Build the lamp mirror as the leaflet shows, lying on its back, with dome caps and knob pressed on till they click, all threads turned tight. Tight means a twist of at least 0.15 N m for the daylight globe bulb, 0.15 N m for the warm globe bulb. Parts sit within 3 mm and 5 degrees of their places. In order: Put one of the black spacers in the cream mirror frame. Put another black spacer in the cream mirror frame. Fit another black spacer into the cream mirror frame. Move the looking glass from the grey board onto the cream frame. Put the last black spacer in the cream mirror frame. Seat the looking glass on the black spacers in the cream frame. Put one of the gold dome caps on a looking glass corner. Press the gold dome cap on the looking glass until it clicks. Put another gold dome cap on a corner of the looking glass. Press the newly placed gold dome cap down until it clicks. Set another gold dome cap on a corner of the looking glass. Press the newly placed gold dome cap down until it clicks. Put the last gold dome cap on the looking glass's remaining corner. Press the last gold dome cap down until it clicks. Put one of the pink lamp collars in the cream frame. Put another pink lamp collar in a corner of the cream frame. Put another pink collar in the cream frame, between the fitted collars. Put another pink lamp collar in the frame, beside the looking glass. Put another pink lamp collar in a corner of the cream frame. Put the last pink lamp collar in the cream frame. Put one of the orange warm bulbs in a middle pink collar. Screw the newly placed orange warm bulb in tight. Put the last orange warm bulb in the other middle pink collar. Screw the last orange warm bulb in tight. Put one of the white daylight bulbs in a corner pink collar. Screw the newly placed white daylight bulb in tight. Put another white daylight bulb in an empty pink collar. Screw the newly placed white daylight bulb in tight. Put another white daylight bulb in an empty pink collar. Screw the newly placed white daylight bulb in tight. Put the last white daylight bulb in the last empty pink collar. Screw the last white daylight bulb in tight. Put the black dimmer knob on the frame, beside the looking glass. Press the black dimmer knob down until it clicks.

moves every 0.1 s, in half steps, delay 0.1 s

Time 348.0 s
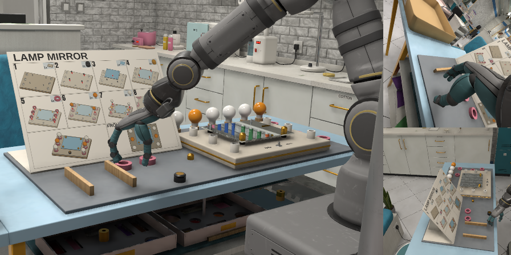C515 R473582482500600500406500533048t513509604i520569606m506570605e561490458

B536440500
B538438500
B538437500
B537439500
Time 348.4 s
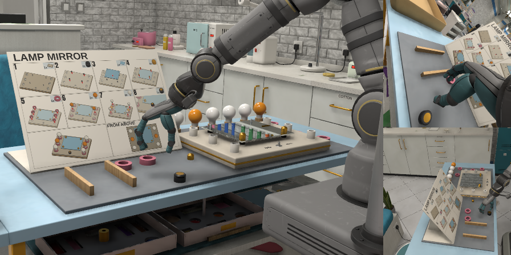C515 R485582507500600500406500533048t513509604i520569606m506570605e572490482

B535442500
B533447500
B529452500
B525460500
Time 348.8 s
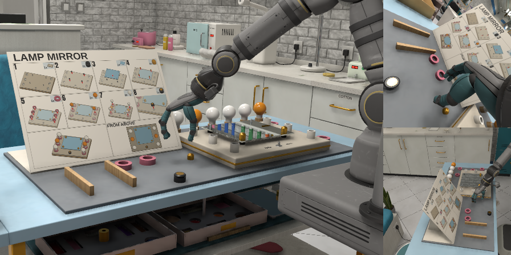C515 R496582532500600500406500533048t513509604i520569606m506570605e584490507

B519468500
B514478500
B507487500
hold
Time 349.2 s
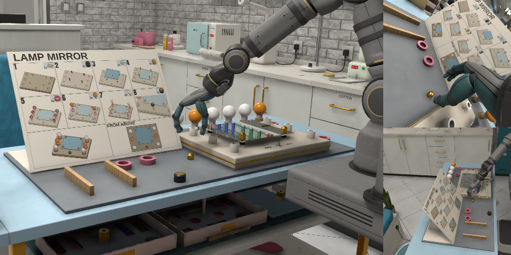C515 R503582547500600500406500533048t513509604i520569606m506570605e590490522

hold
hold
hold
hold
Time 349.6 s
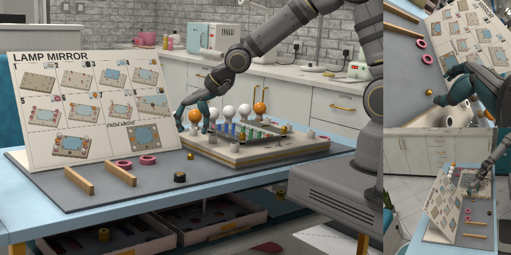C515 R504582548500600500406500533048t513509604i520569606m506570605e591490523

R501520502t500506500i500495500m500494500
R501544502m500490500
R501570504i500495500m500495500
R499582504t500504500i500494500m500495500
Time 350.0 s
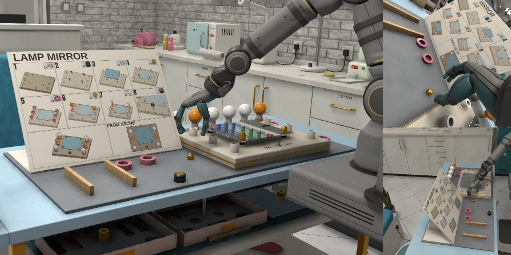C515 R504584548500600500406500533041t513512604i520566606m506565605e590491523

R499576504t500504500
R499564502
R501540502t500501500
Rt500505499i499497499m499497499
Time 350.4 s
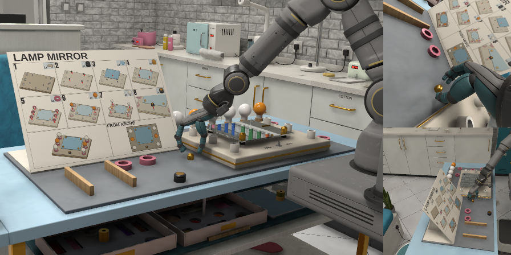C515 R503596548500600500406500533031t513517604i520560606m506560605e582495524

Rt500499500i500499500m499500500
Rt500504500i500498500m500498500
Rt500500501i500501500m500501500
Rm500501500
hold
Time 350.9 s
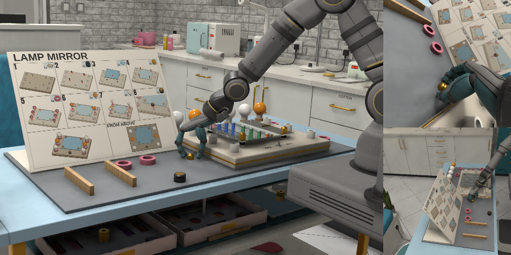C515 R503599548500600500406500533027t513519605i520559605m505559605e580495524

hold
hold
R501498502
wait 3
R499500502t500504499i500498500m500498500
R500502500t500507499i500496500m500496500
hold
Rt500504500i500496500m500496500
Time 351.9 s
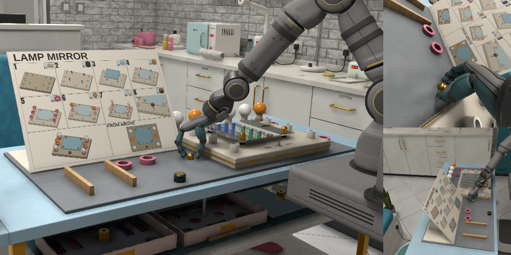C515 R503599548500600500406500533024t513522604i520558605m505558605e580496524

Rt500503500i500496500m500496500
Ri500496500m500496500
Rt500503500i500496500m500496500
Rt500503500m500496500
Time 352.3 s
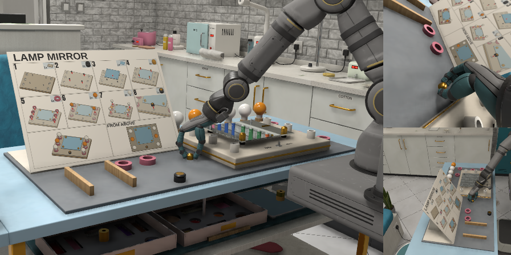C515 R503599548500600500406500533015t513526604i520553605m505553605e580496524

Rt500499500i500501500m500496500
Rt500503499i500498499m500499499
Rt501508498i499496499m500498499
Rm500499499
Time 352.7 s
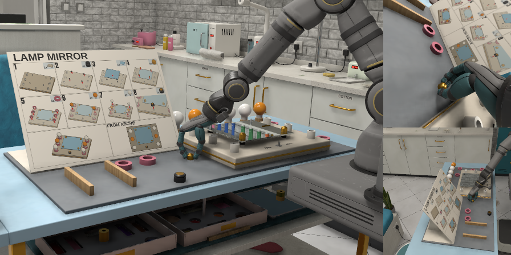C515 R503599548500600500406500533013t513526605i520552605m505551605e580496524

R501488502t500505499i500498500
R501470502t500505499i500497499
R502440507500502500500t500506498m500497498
R505410512500504500500i499496499
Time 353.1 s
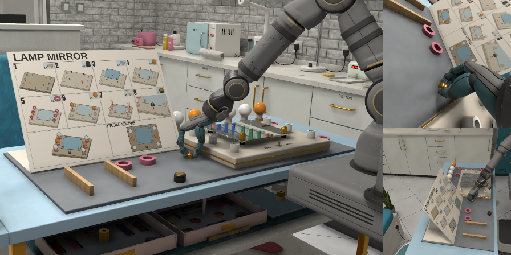C515 R503598548500600500406500533012t513528604i520552606m505552605e581495524

R512390531500508500500t501508498i499495499m500496499
R521382556500514500500
R533398587498520499500t501509498
R541424614498528499500t501510497i499494498m500495498
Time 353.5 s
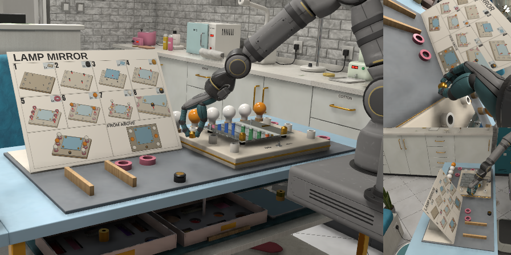C515 R505583552500600501407500537011t513528604i520551606m505551605e591491524

R548458633498532499500
R551486644500536500500
R549512638500534500500
R545534624500530500500
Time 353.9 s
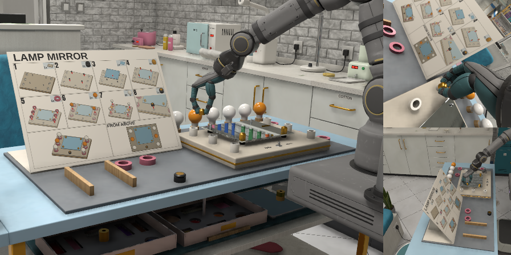C515 R511573571500600500414500551010t512528604i520551605m505551605e596490527

R534548591500522500500
R520554558502514501500
R510544528
R503528509
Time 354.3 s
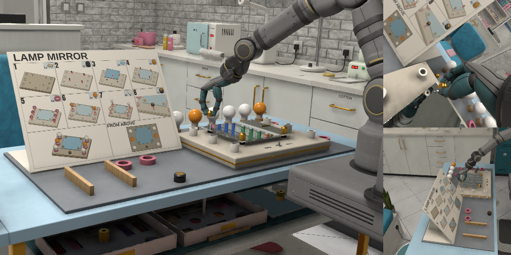C515 R517580588500600499422500563010t512528604i520551605m505551605e594493533

hold
hold
hold
hold
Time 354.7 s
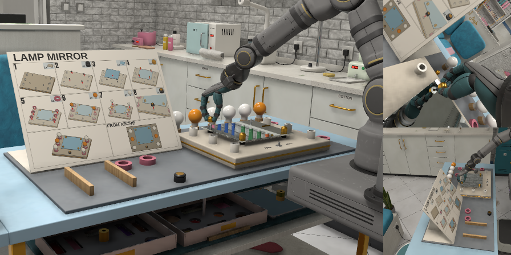C515 R518583589500600500423500564010t512528604i520551605m505551605e593494534

R502500501
R502504499t502510497
R501508496
R501512498
R500514500
R501514502
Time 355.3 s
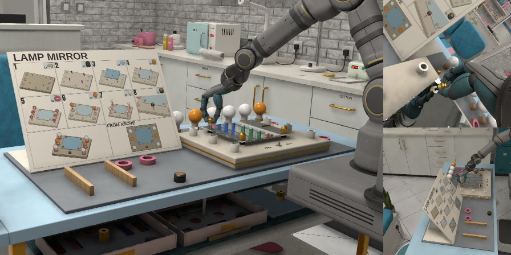C515 R518584588500600500423500564010t513528604i520551605m505551605e592494534

R502514501
hold
R500506500
R500502500
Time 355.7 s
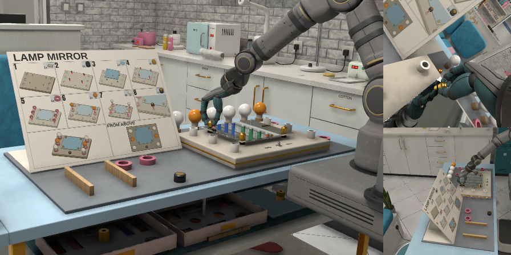C515 R518586588500600500423500564010t513528604i520551605m505551605e591495535

hold
hold
Rt501506498i499497499m500498499
R500498500t500501500i500499500m500499500
Rt500499500i500501500m500501500
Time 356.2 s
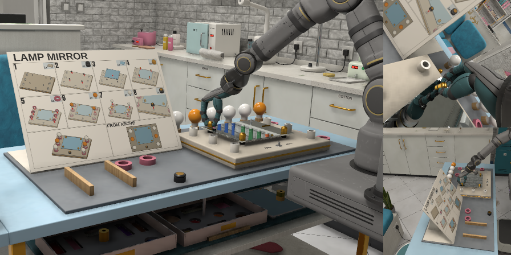C515 R518587588500600500423500564011t513528604i520551605m505551605e591495535

R500496500t500498500i500502500m500502500
R502490501t500498500i500502500m500502500
R502482501t500498500i500503500m500503500
R502474501t501496500i500505500m500505500
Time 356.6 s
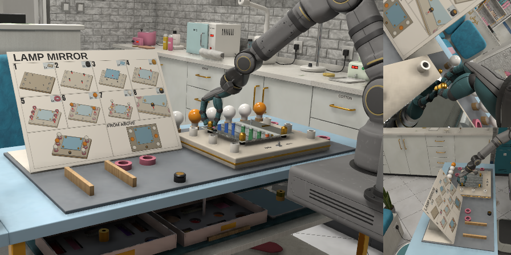C515 R518586588500600500423500564015t512525604i520553606m505553605e591495535

R497472503
R486476513t500497500
R475484522498502499500t500498500
R475496522
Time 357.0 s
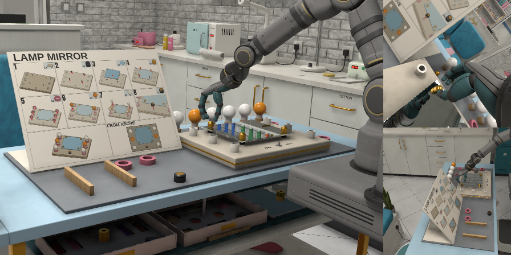C515 R517582589500600500423500564023t513522604i520558606m505558605e593494534

R485506514
R494508507500500500500
hold
hold
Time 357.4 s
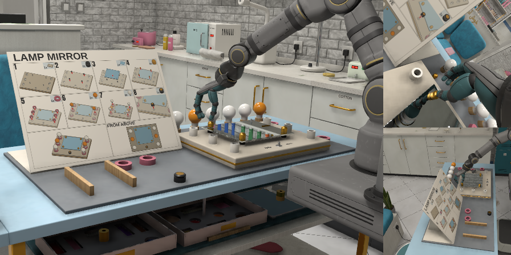C515 R514583591500600499423500564024t513521604i520558606m505558605e590496536

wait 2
R502502501
R502508501
R502514501
R502518501
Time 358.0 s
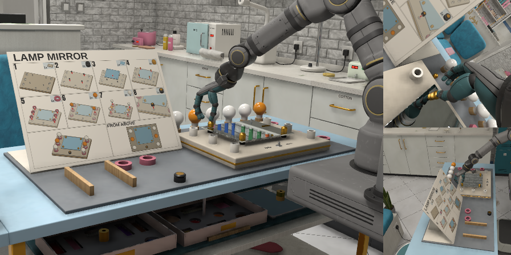C515 R514583591500600500423500564024t513521604i520558606m505558605e590496536

R501520502
R501516502
hold
R501514502
hold
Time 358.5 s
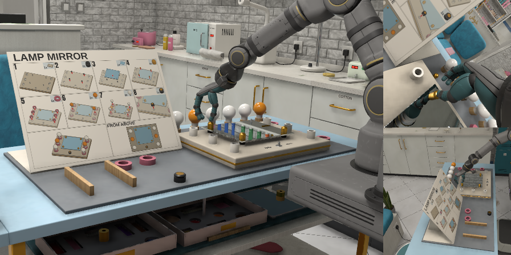C515 R514583591500600500423500564024t513521604i520558606m505558605e590497537

hold
R501494502t500496501i500503500m500503500
R499478502500496500500t500490501i500509500m500508500
R492470506500480500500t500487501m500508500
R480470511502458501500t500492500
R465494519500430500500t500498500
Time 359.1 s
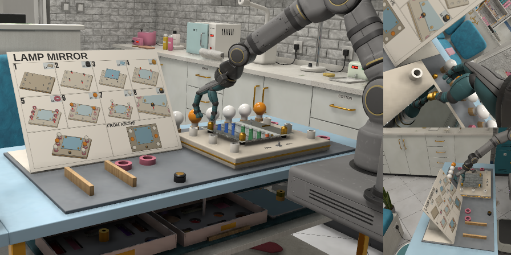C515 R514581591501600499422501562038t513514605i521565606m505564605e591496537

R453516524499408502500t500501499
R448532528499398502500
R450538529499400504500
R459540525499418504500
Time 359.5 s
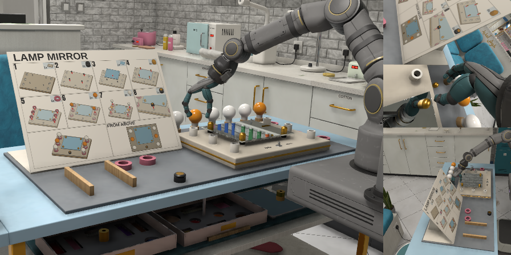C515 R507582594502600500403502524042t513512604i520567606m505566605e595508552

R472538519499440504500
R485526510499464502500
hold
hold
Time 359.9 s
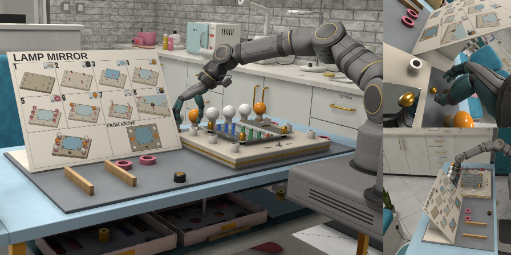C515 R501588597500600500401500485042t513512604i521567606m505566605e591525562

hold
hold
R500524500t500503500i499497500m500497500
R499546502502500501500t500505500i499495500m500495500
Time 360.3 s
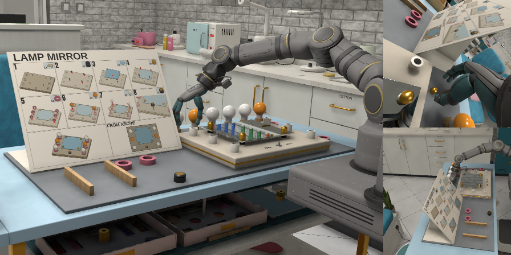C515 R501589597500600500402500482042t513512604i520567606m505566605e590527562

R499562502i500495500m500495500
R499560502t500504500i500494500m500495500
R500542500t500504500i500494500m500495500
Ri500494500m500495500
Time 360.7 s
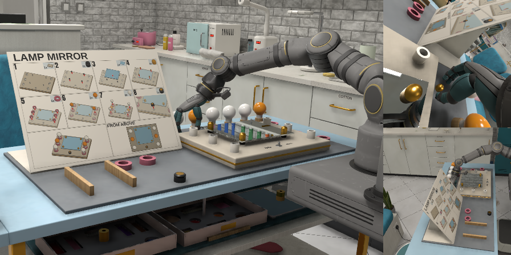C515 R501598598500600500402500482031t513517604i520560606m505560605e589530563

Rt500504500i500494500m500495500
Rt500504500i500494500m500495500
Rt500504500i500494500m500495500
Rt500504500i500494500m500495500
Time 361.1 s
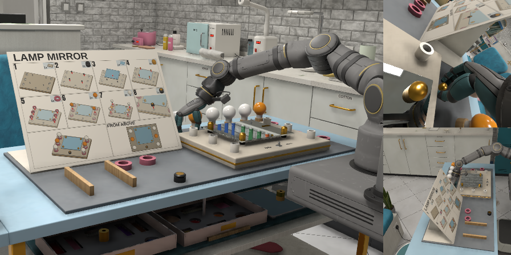C515 R501599598500600501402500482020t513521604i520553606m505554605e589532563

Rt500504500i500494500m500495500
Rt500504500i500493499m500495500
Rt500499500i500497499m500495500
Rt500502500i499497499m500499500
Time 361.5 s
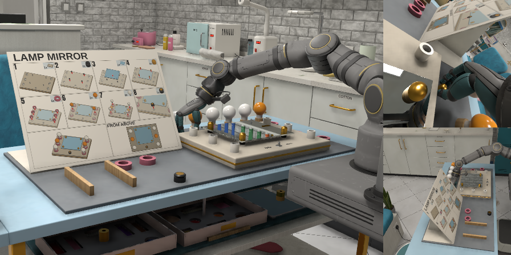C515 R501599598500600501402500482013t513523605i521548606m505549606e589531563

Rt500507498i499496498m500498498
Rt501512497i499495498m500497498
R502488501t501513496i499494498
R502466501t501512497m500496498
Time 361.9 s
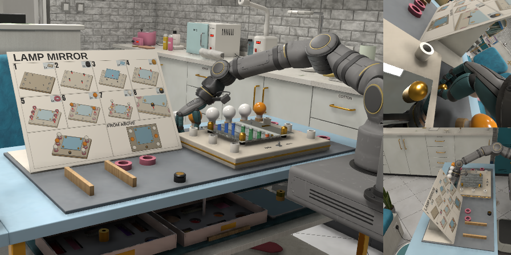C515 R501599598500600501402500482011t513524604i520547605m505548605e589531563

R506432502499502502500i498493498m500495498
R513396504499508502500t501509498i498494498m499496498
R533378510500524500500t501507498
R561376518500542500500i499495498
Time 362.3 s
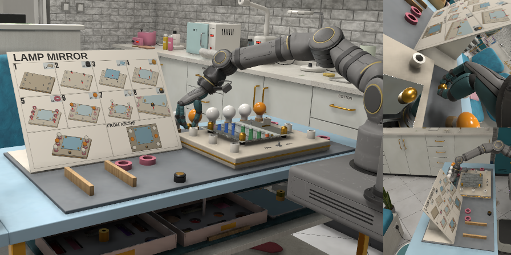C515 R502589598499600500401500484010t513525604i520547606m505548605e590527562

R589400524500562500500t501508498
R612436531498576499500t501510497i499495498
R625468535498586499500t500511497i499494498
R631488537498592499500m500496498
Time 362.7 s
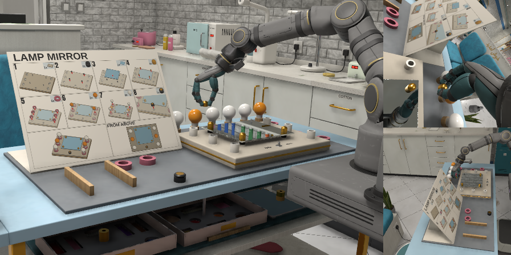C515 R515574602500600501402500517010t513525604i521547605m505548605e601510556

R633498537500594500500i498494498
R633504537500594500500
R625516535500588500500
R614532532500580500500
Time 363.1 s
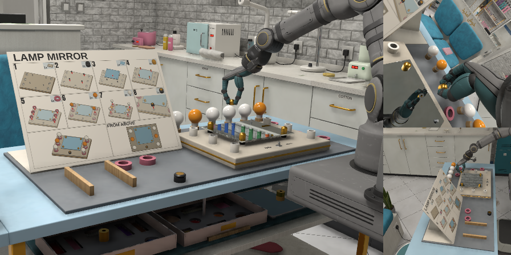C515 R536574607500600500423500564010t513525604i520547606m505548605e607496542

R588546526501562498500
R558554517501540498500
R529548509501520498500
hold
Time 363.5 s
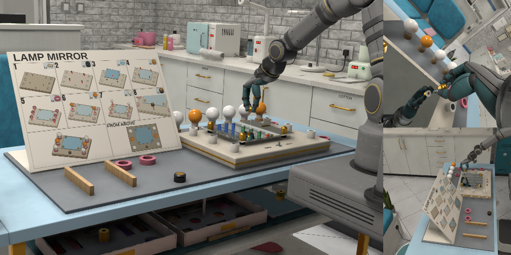C515 R550580611500600500448500585010t513525604i520547606m505548605e603492535

hold
R500504500
hold
hold
R499500502
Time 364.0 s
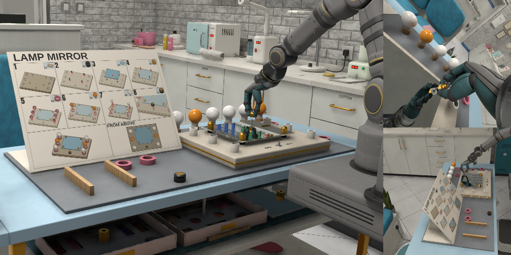C515 R550583611500600500449500586010t513525604i520547606m505548605e602493536

R497502503
R494506505
R495510503
R498512501
R499514502
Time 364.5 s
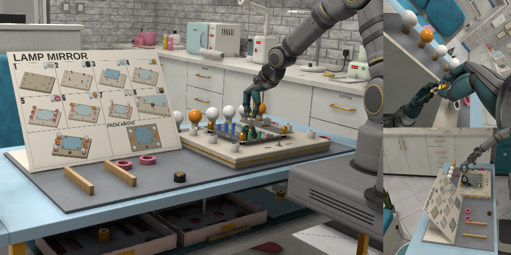C515 R550584612500600500449500586010t513525604i520547606m505548605e601493536

R500514500
R500514500
hold
hold
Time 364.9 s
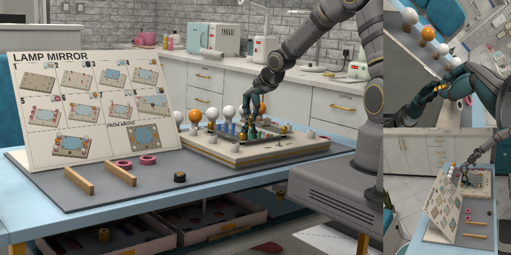C515 R550587612500600500449500586010t513525604i520547606m505548605e600494537

hold
Rt500507499i499496499m501497499
hold
Rt500507498
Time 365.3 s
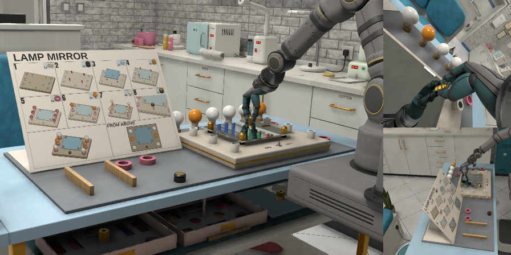C515 R550587612500600501449500586010t513525604i520547606m505549605e600494537

R500502500t501508497i499495498
hold
Rt501508498
Rt501509498m499496498
